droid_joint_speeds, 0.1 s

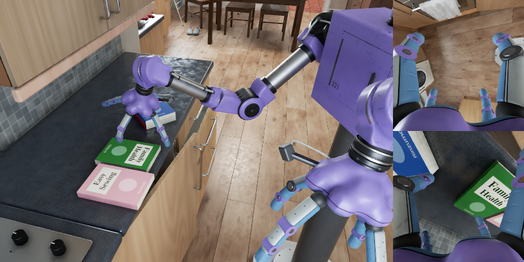R joints 42 -1 79 36 -133 -5, 743 -302 78, 27 -20 -94, 64 77 2, 153, tips 0 -86 179, 146 0 157, 0 86 179, -146 0 157. L joints 10 116 131 -105 85 -67, 460 412 273, 30 11 -95, 14 -99 -7, 195, tips 0 110 179, 110 0 179, 0 -110 179, -110 0 179. Camera 729 654 740, -19 -78 -59, -97 23 0

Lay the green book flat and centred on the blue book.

[0.02, -0.32, -0.11, -0.59, 0.49, -0.69, 0.21, 0.000, 0.000, 0.000, 0.000, 0.000, 0.000, 0.000, 0.000, 0.000, 0.000, 0.000, 0.000, -0.01, 0.03, 0.00, 0.03, -0.03, 0.01, 0.00, 0.000, 0.000, 0.000, 0.000, 0.000, 0.000, 0.000, 0.000, 0.000, 0.000, 0.000, 0.000]
